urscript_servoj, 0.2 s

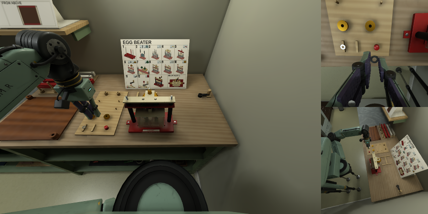R joints -106 108 67 115 -117 -102 -15, 509 272 134, 0 0 -100, -1 -100 0, 15. Torso joints 597. Base. Head 0 48. Camera 235 0 474, 67 0 -74, 0 -100 0
servoj([-1.8553, 1.8910, 1.1697, 2.0097, -2.0342, -1.7719, -0.2563])
rq_move(224)
set_torso([0.597])
set_base([0.000, 0.000, 0.0000])
set_head([-0.0007, 0.8392])

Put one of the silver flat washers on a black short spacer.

servoj([-1.8059, 1.9413, 1.0817, 2.0117, -2.1275, -1.8205, -0.3653])
rq_move(242)
set_base([0.000, 0.000, -0.0001])
set_head([0.0003, 0.8389])
